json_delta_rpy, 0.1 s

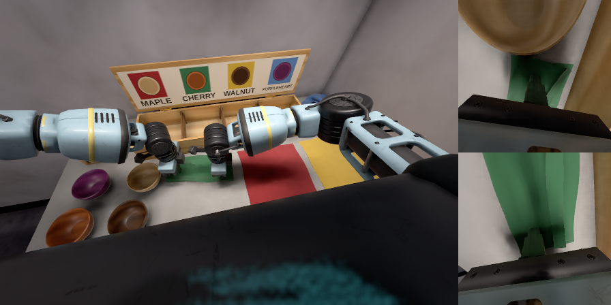R 428 -37 14, 6 -2 -100, 99 -16 6, 0. L 466 127 14, 5 -1 -100, 99 -16 5, 0. Base. Head -12 55. Camera 145 -14 552, 56 -11 -82, -20 -98 0

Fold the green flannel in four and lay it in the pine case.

{"right": {"position": {"x": 0.0, "y": -0.8, "z": -0.3}, "grip": 0.06}, "left": {"grip": 0.07}}
